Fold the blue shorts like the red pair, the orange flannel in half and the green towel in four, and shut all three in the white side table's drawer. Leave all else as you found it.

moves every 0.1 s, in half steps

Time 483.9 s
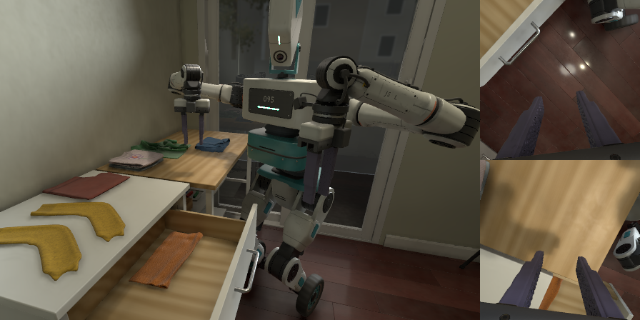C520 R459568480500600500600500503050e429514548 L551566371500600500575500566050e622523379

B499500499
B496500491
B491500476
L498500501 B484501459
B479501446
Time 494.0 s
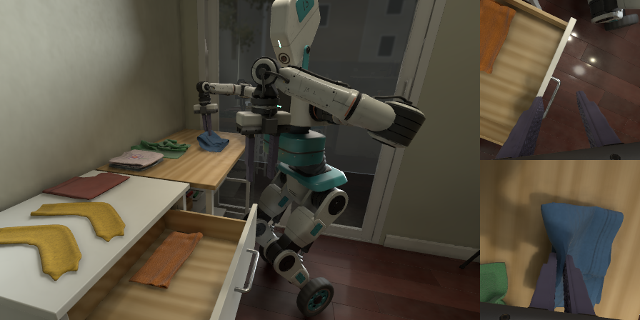C520 R460584586509600498597491477010e511524636 L521566395500600500594500534050e589523376

R515450490501500504500
R517452489501500504500
R519452488501500504500
R518452486
R518454484499500503500
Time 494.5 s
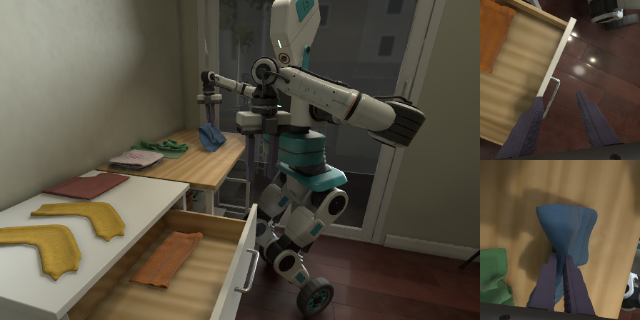C520 R464572583505600499597495477010e511524636 L521566395500600500594500534050e589523376

R519454482500500504500
R522454480501500504500
R522456479501500504500
R518460480
R516466481501500502500
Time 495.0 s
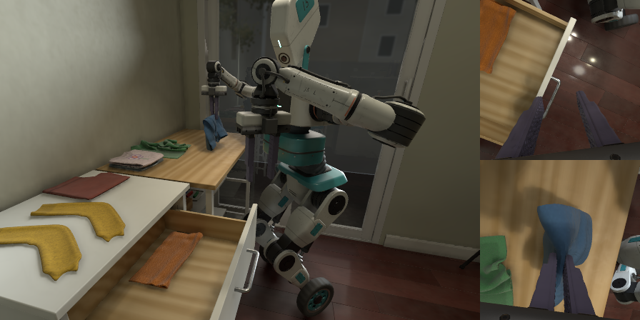C520 R470559577501600500597499477010e507523635 L521566395500600500594500534050e589523376

R512476487
R507486491
hold
hold
R500500500
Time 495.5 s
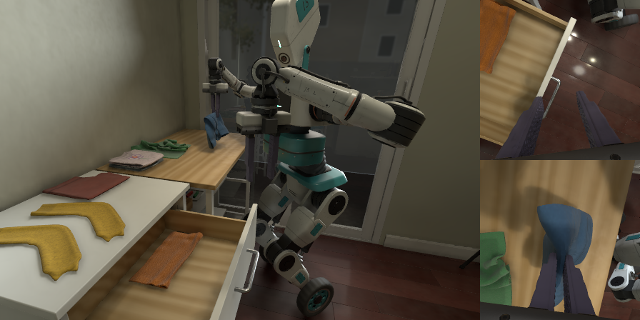C520 R471557576501600500597499477010e505523633 L521566395500600500594500534050e589523376

hold
R500498500501500502500
hold
hold
R500500500
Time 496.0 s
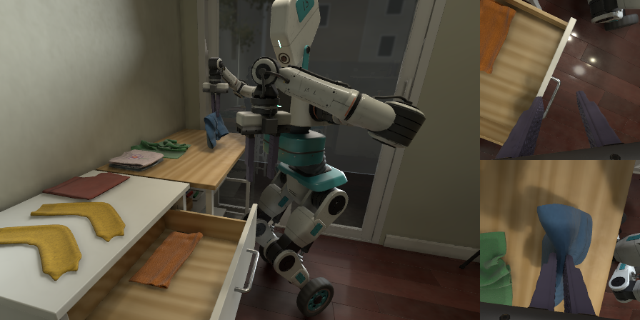C520 R471557576500600500597500477010e505523633 L521566395500600500594500534050e589523376

hold
hold
hold
hold
hold
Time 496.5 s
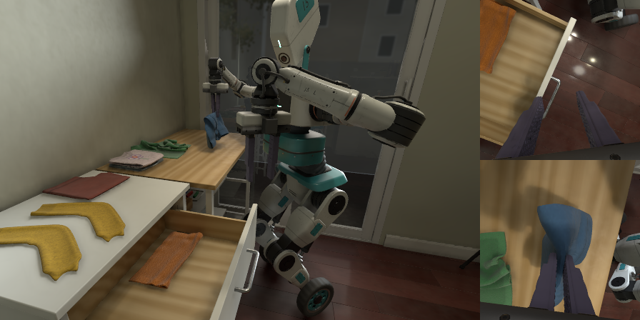C520 R471557576500600500597500477010e505523633 L521566395500600500594500534050e589523376

hold
hold
hold
hold
hold
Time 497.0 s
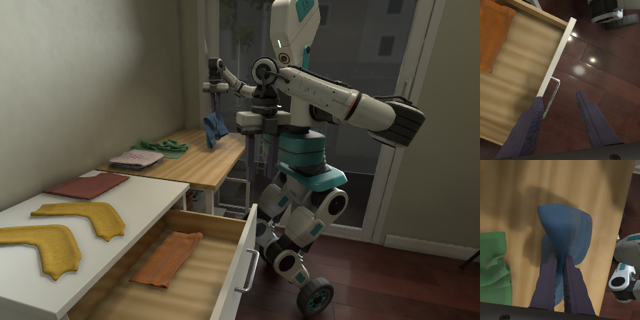C520 R471557576500600500597500477010e505523633 L521566395500600500594500534050e589523376

hold
hold
hold
Re504496500
hold
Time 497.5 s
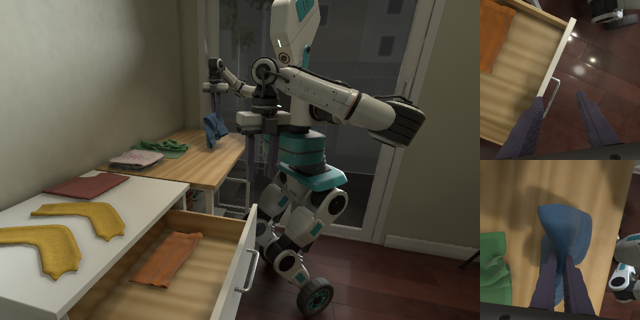C520 R471557576500600500597500477010e505523634 L521566395500600500594500534050e589523376

hold
Re505498502
hold
Re505496502
Re505496502
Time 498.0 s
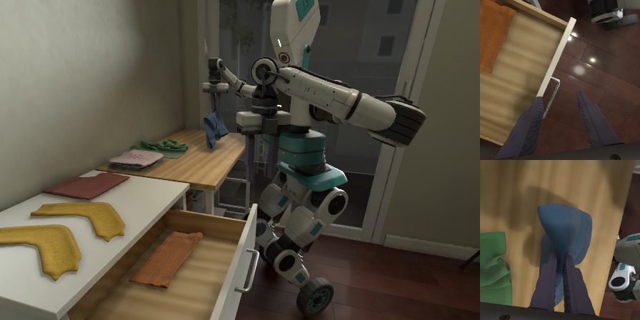C520 R471557576500600500597500477010e505522634 L521566395500600500594500534050e589523376

Re505496502
Re505496502
Re505496502
Re505496502
Re547418510
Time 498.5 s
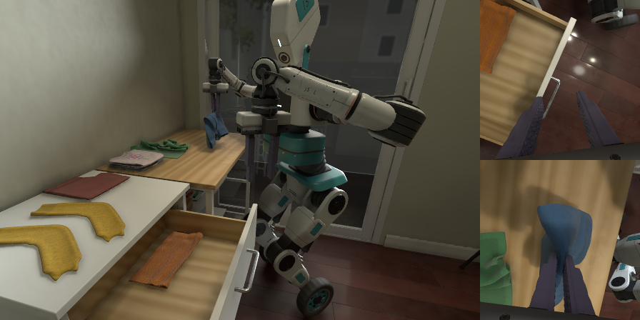C520 R471557576500600500597500477010e505522634 L521566395500600500594500534050e589523376

Re558398511
R499496498e555384504
R497488486e531398496
R496486474e501422487
R499490455e477446479
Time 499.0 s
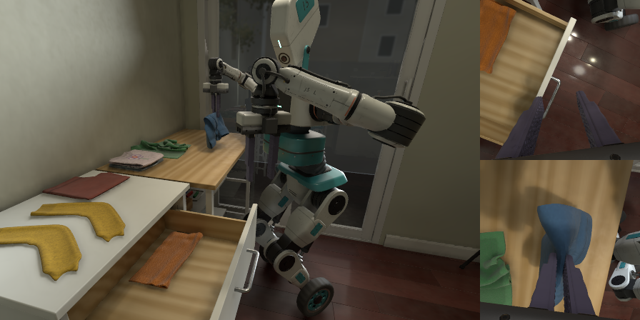C520 R472556574500600501597500476010e512510635 L521566395500600500594500534050e589523376

R503492443e473448476
R506490439498500501500e484430470
R509488434
R507490431
R506492429
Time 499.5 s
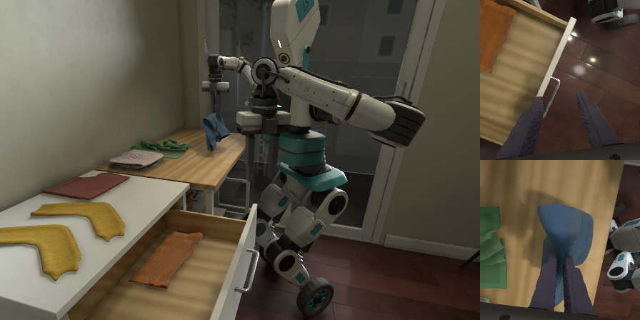C520 R473554558500600501597500477010e507489625 L521566395500600500594500534050e589523376

R507490431
R507490431
R507490431
R508490432
R506490439
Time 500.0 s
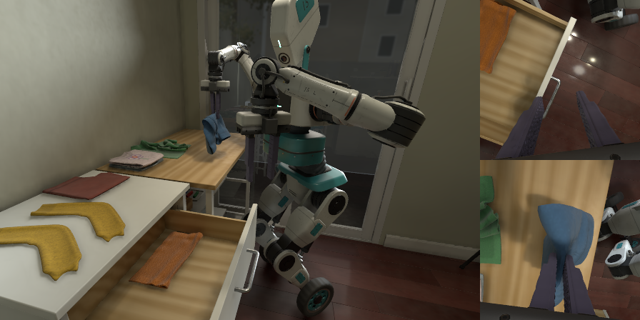C520 R475552538500600501597500477010e502473608 L521566395500600500594500534050e589523376

R506492450e483482462
R503494464e481498479
R501496480498500501500e486504491
R501498491e493502498
Re498500501
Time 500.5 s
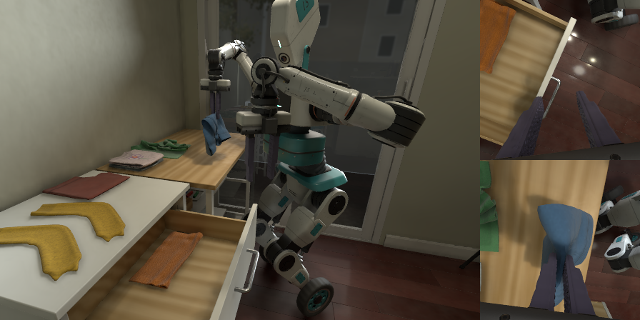C520 R476551531500600500597500477010e498470601 L521566395500600500594500534050e589523376

hold
hold
hold
hold
hold
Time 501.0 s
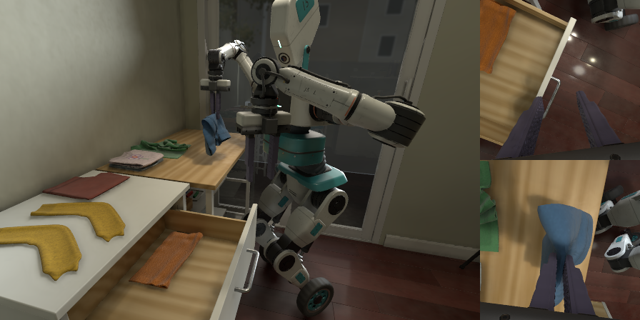C520 R476551531500600500597500477010e498470601 L521566395500600500594500534050e589523376

hold
B503500506
B508500519
B515501536
L501502497 B521501551
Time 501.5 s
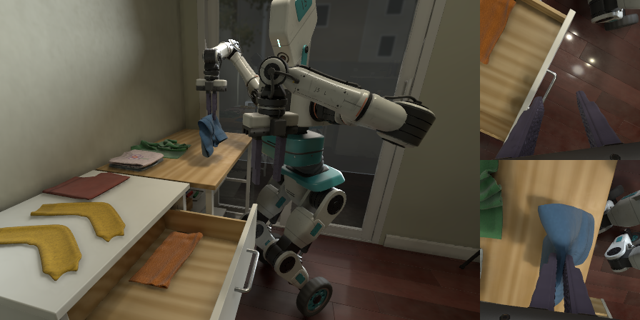C520 R471551521500600500599500484010e490471596 L526566389500600500591500541050e594523376

R499498496 B525501561
L502500499 B527501566
B528502566
B526502561
B521501552
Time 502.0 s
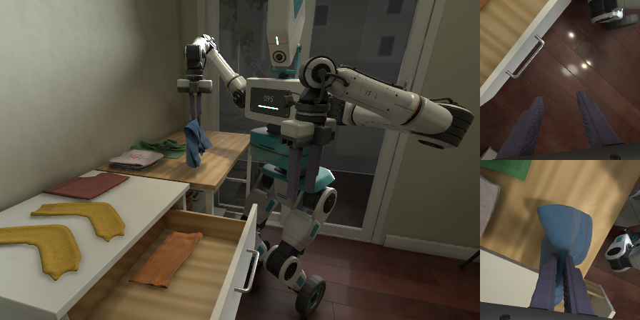C520 R460551488500600500600500508010e461470565 L545566373500600500579500561050e614523377

B516501539
B509500523
R501500502 L498500501
R500500504 L496500501
hold
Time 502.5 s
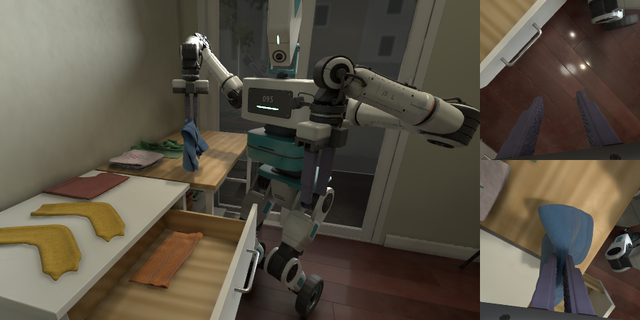C520 R458551481500600500599500514010e453470555 L550566371500600500575500566050e620523378

hold
hold
hold
hold
hold
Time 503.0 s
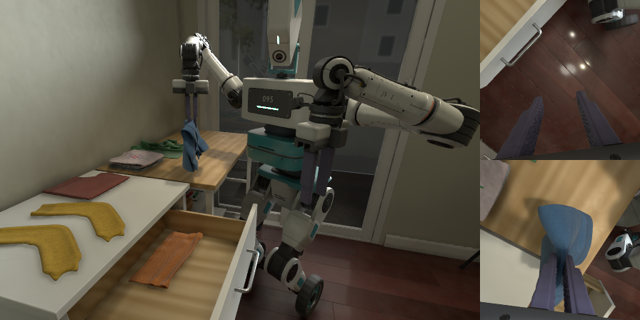C520 R458551481500600500599500514010e453470555 L550566371500600500575500566050e620523378

hold
hold
hold
hold
hold
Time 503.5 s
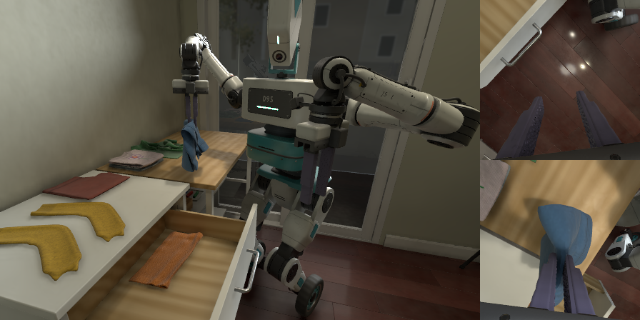C520 R458551481500600500599500514010e453470555 L550566371500600500575500566050e620523378

hold
hold
hold
hold
hold
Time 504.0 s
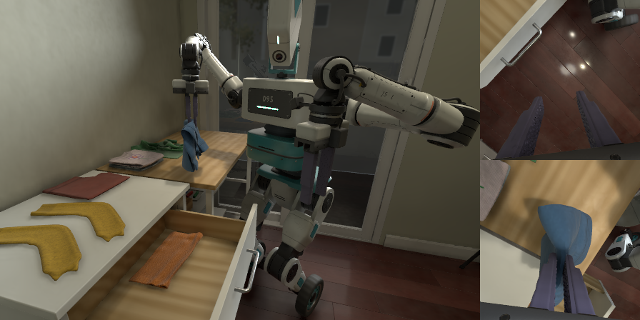C520 R458551481500600500599500514010e453470555 L550566371500600500575500566050e620523378

hold
hold
hold
hold
hold
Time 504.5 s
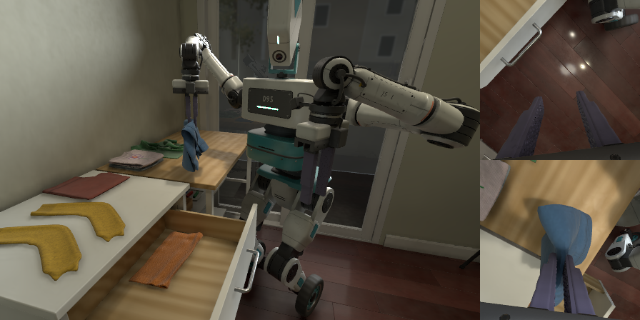C520 R458551481500600500599500514010e453470555 L550566371500600500575500566050e620523378

hold
hold
hold
hold
hold
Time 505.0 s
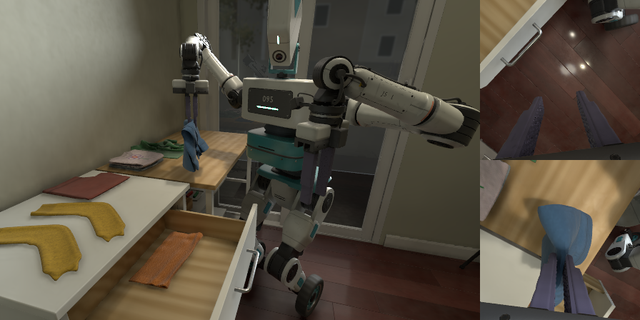C520 R458551481500600500599500514010e453470555 L550566371500600500575500566050e620523378

hold
Re508492499
Re521482498
Re527476498
R500498504
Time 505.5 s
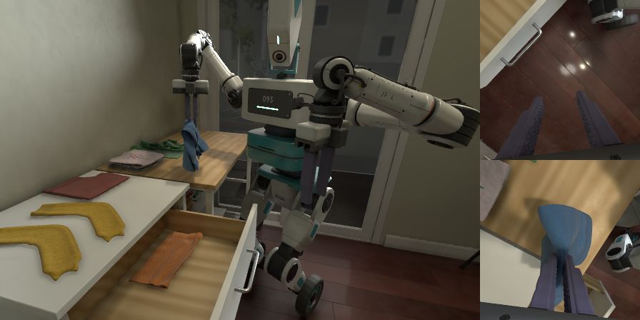C520 R458551481500600500599500514010e456467554 L550566371500600500575500566050e620523378

R497498514497500497500
R495498530495500493500
R492496546493500492500
R491496553491500488500
R490496556489500487500
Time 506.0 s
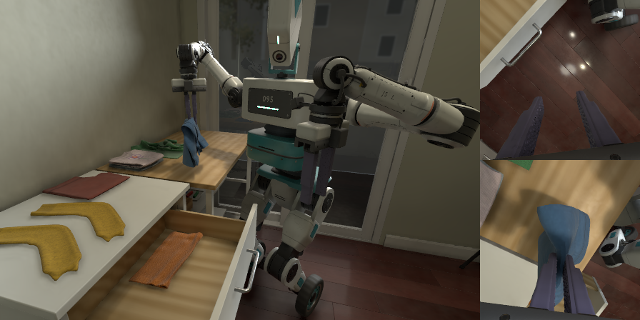C520 R457550491508599492599494513010e455477569 L550566371500600500575500566050e620523378

R488496552488500485500e480600579
R488496546490500485500e483600565
R489496539490500485500e489592547
R491496532490500487500e483602534
R494496522490500487500e475606514
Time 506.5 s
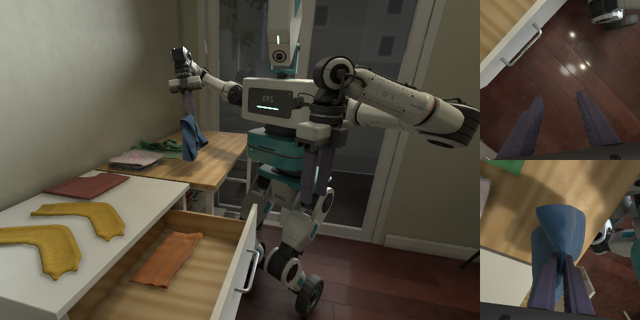C520 R454549502521596480597482514010e450505586 L550566371500600500575500566050e620523378

R496498512492500490500e476592499
R498498507494498491500e501528508
R498496507494500490500e533470530
R498494507490502487500
R498496501489502487500e528482523
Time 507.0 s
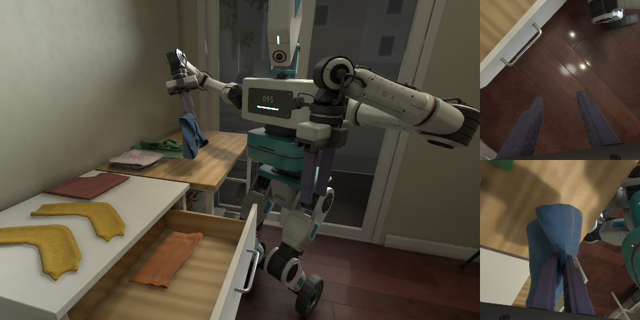C520 R454549504530591472595473516010e453512590 L550566371500600500575500566050e620523378

R498498490495504493500
R498498477502506499500e454554466
R494500464504506500500
R491500450504506500500e411616389
R493500438506506500500e424588377
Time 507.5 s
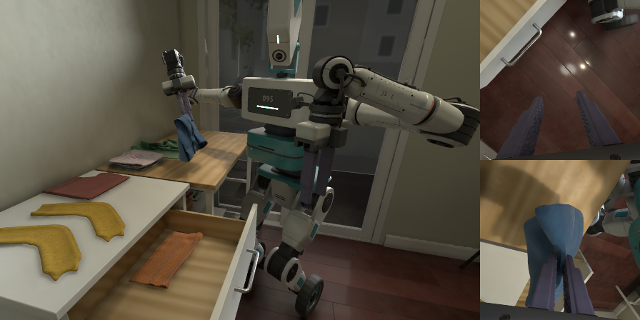C520 R452548494530591472595472510010e440529577 L550566371500600500575500566050e620523378

R494498429505506502500e446542395
R497498426505506502500e462508414
R497498426504508500500e472492423
R501500431503508501500e481480441
R504502438503508501500e487476449
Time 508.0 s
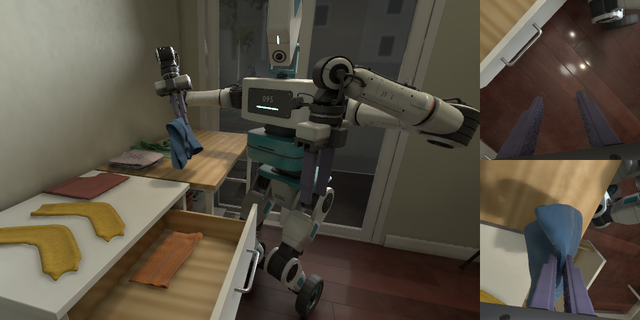C520 R451549475526593476596473502010e429532553 L550566371500600500575500566050e620523378

R509500447503506503500e489480455
R511500453505506502500e491484450
R514498454505506502500e493494443
R517500455507506502500e494494442
R521502455507506502500e498492436
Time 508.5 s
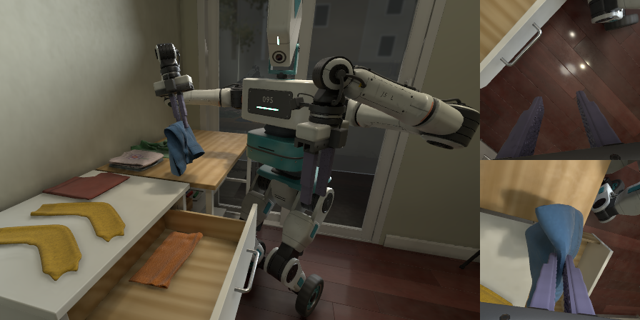C520 R455549462523595480597476495010e426528537 L550566371500600500575500566050e620524378

R523500454508506503500e500490440
R525502454506506504500
R527502453505506502500
R529500454507506502500
R532502455508506503500
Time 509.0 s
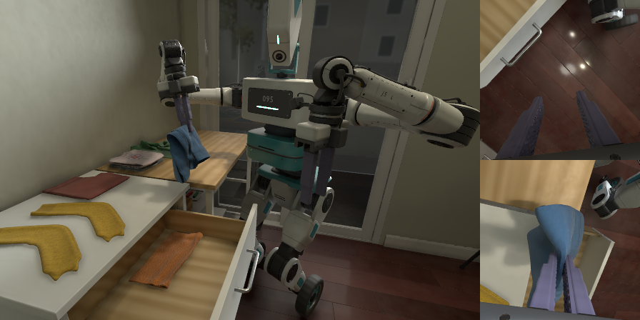C520 R462549449519597487597479489010e427525520 L550566371500600500575500566050e620523378

R534502454506506504500
R536502456505506502500
R538502455505508502500e518468452
R543502455507506502500e520450458
R546502458507506502500e523444461
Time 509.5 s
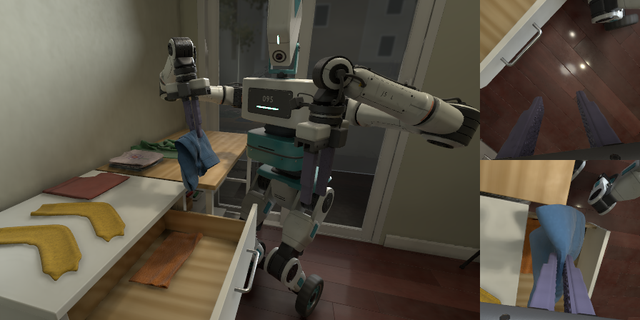C520 R472550437516598493597483482010e432517505 L550566371500600500575500566050e620523378

R547502460505506502500e526448462
R543502466505506502500e527456464
R536502471505506502500
R525502482
R515500490
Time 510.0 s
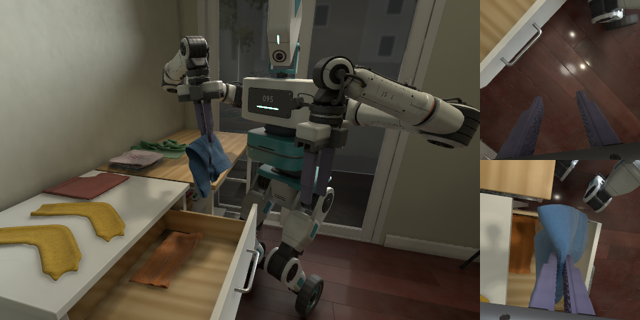C520 R482551429514599497596486478010e439508495 L550566371500600500575500566050e620523378

R507498495500502500500
hold
hold
hold
hold
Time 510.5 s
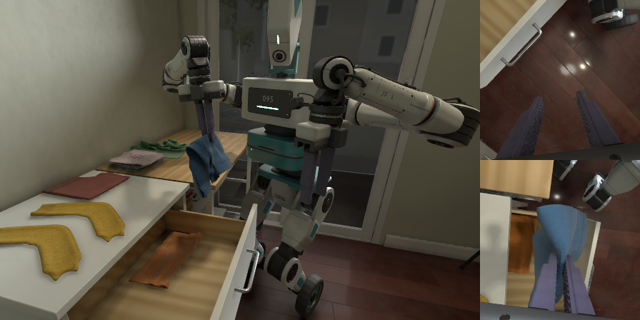C520 R482551429514599497596486477010e439507494 L550566371500600500575500566050e620523378

hold
hold
R503502492
R510508481
R520518464499500498500
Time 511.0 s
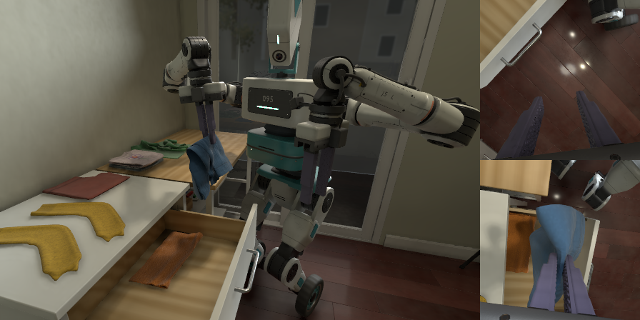C520 R484552426514599497596486477010e440508492 L550566371500600500575500566050e620523378

R529524448499502496500
R534534439498502494500
R536542439498500494500
R531548447498500494500
R526550457496502495500
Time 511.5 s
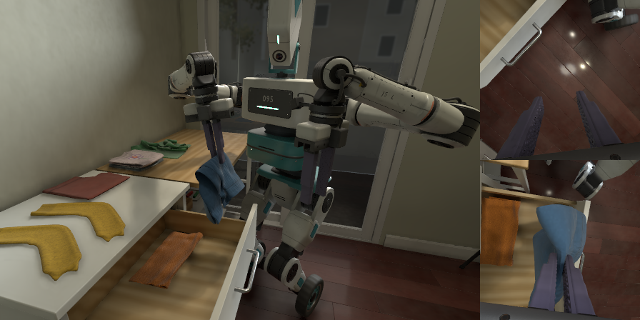C520 R492563411519598496595481477010e448513480 L550566371500600500575500566050e620523378

R518556474496502495500
R512558487498500494500
R509562494497500493500
R507568497497502493500
R508574499500502494500
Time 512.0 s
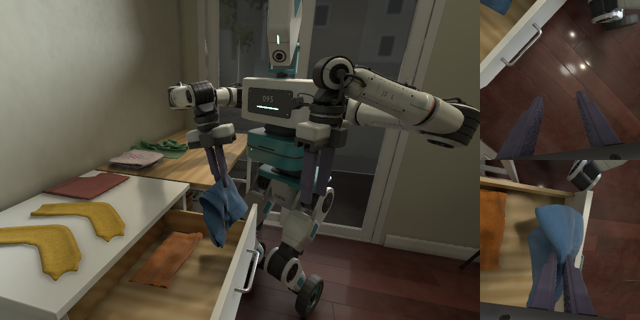C520 R495581408524597494594475477010e448523479 L550566371500600500575500566050e620523378

R506576500500500494500
R504572499498500494500
R502564499498500494500
R503546501
R501528502499502498500
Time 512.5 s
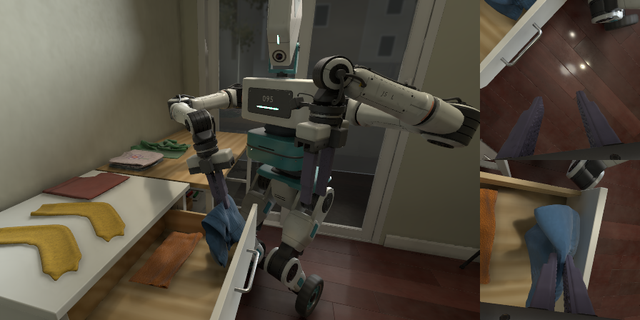C520 R496597407528596493593472478010e447534481 L550566371500600500575500566050e620523378

R501512502
R500504500499500498500
hold
hold
hold
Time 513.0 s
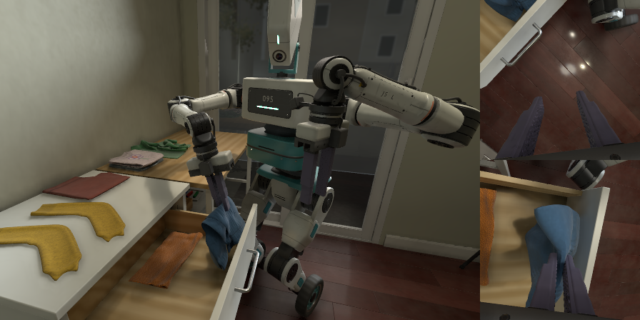C520 R496599408528596493593471478010e447535481 L550566371500600500575500566050e620523378

hold
hold
hold
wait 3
R500500500500500496500
R498502501500500494500
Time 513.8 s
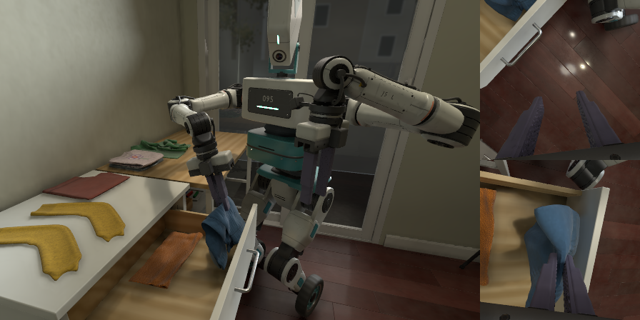C520 R496599408528596493593471478010e447535481 L550566371500600500575500566050e620523378

R496506501498502490500
R494508500497502486500
R492510501495500483500
R492510501495500481500
R493512503496500478500
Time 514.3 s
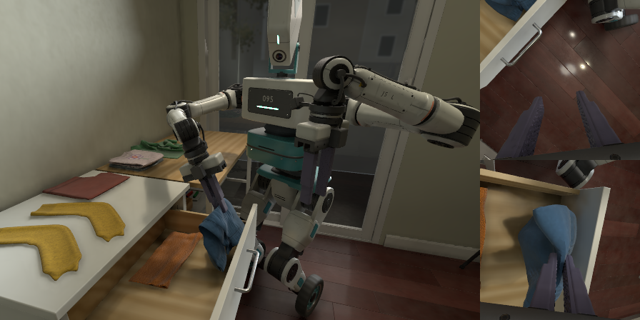C520 R495601408539591490589459479010e444540486 L550566371500600500575500566050e620523378

R493512503496500478500
R492512501496500478500
R492510501496500478500
R493510503496500478500
R490510502495500481500
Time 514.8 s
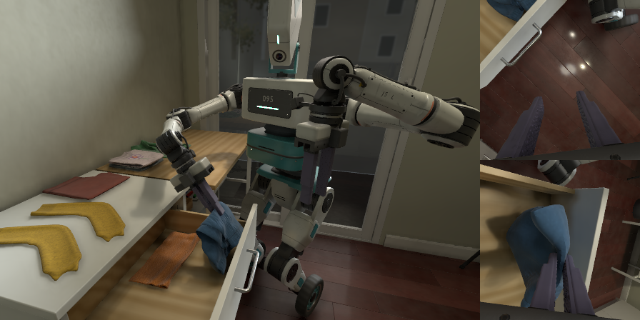C520 R492604408558580486578440481010e442548492 L550566371500600500575500566050e620523378

R490510502495500483500
R494508502496500484500
R496506501497500488500
R498504501499500492500
R500500500
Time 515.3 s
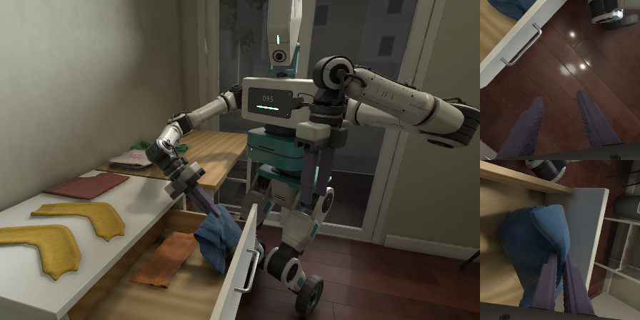C520 R490606409568572484570431483010e443553495 L550566371500600500575500566050e620523378

hold
hold
hold
hold
hold
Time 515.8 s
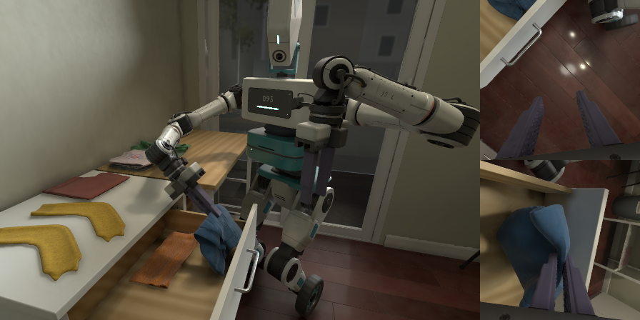C520 R490606409568572484570430483010e443553495 L550566371500600500575500566050e620523378

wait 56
R504500499500500500500
R510500498501500504500
R518500497501500508500
R524502495503500512500
R529502493502500516500
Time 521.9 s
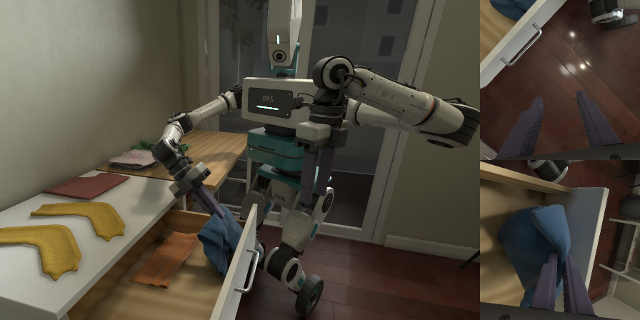C520 R494607408563576485574435482010e443552493 L550566371500600500575500566050e620523378

R529502493504500520500
R528502493504500520500
R524504495504500520500
R520504496505500519500
R514502497505500519500
